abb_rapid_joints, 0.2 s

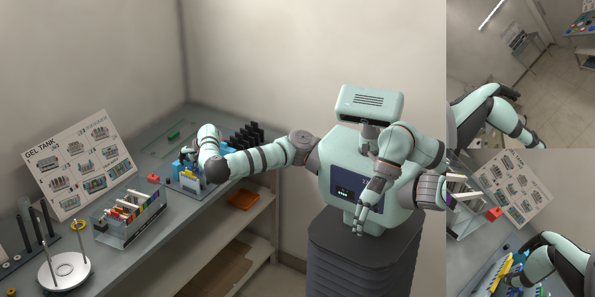R joints 92 40 116 119 -31 -70 -47, 153 -684 994, 0 -8 -100, 4 -100 8, 28, tips 13 11 105, 13 67 105, 5 36 62. L joints 136 73 -81 96 138 -112 90, 454 188 1352, 0 0 -100, -100 0 0, 81, tips 13 10 103, 18 -89 104, 3 -90 105. Torso joints 264. Base. Camera 1420 576 2203, -64 -55 -54, -62 78 -4
T_ROB_R: MoveAbsJ [91.5,39.9,115.8,119.2,-30.7,-69.9,-46.9], vmax, fine, tool0;
T_ROB_R: g_MoveTo 27.9;
T_ROB_R: Set_thumb [12.7,11.1,104.7];
T_ROB_R: Set_index [12.8,66.8,105.5];
T_ROB_R: Set_middle [5.4,36.3,62.4];
T_ROB_L: MoveAbsJ [135.7,73.4,-80.7,96.2,138.0,-112.4,90.0], vmax, fine, tool0;
T_ROB_L: g_MoveTo 80.6;
T_ROB_L: Set_thumb [12.7,10.3,103.3];
T_ROB_L: Set_index [17.8,-89.0,104.3];
T_ROB_L: Set_middle [3.5,-89.5,105.2];
Set_torso [263.7];
Set_base [0.0,0.0,0.0];

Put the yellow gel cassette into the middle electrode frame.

T_ROB_R: MoveAbsJ [90.9,39.7,116.7,119.0,-29.8,-69.6,-47.2], vmax, fine, tool0;
T_ROB_R: g_MoveTo 28.2;
T_ROB_R: Set_thumb [12.4,10.3,104.7];
T_ROB_R: Set_index [12.4,67.6,105.4];
T_ROB_R: Set_middle [5.4,36.4,62.2];
Set_base [0.1,0.0,0.0];
